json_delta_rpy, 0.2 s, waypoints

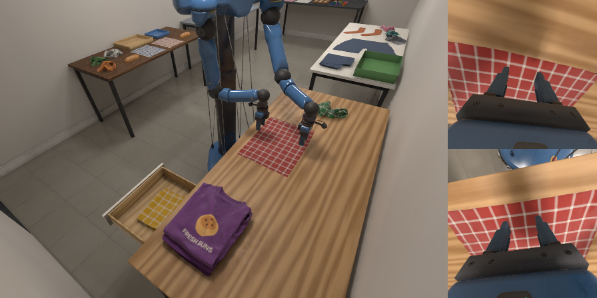R 367 -11 882, 0 0 -100, -48 88 0, 54. L 617 123 881, 0 0 -100, 48 -88 1, 54. Base. Camera 1305 -765 1798, -65 33 -68, 48 87 -4

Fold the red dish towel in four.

{"right": {"position": {"x": -0.4, "y": -2.5, "z": 0.1}, "rotation": {"roll": 0.2, "pitch": 0.0, "yaw": 0.0}}, "left": {"position": {"x": -0.4, "y": -2.6, "z": 0.8}, "rotation": {"roll": 0.2, "pitch": -0.1, "yaw": 0.0}}, "base": {"forward": 0.7, "left": 4.8, "turn_left": -0.7}}
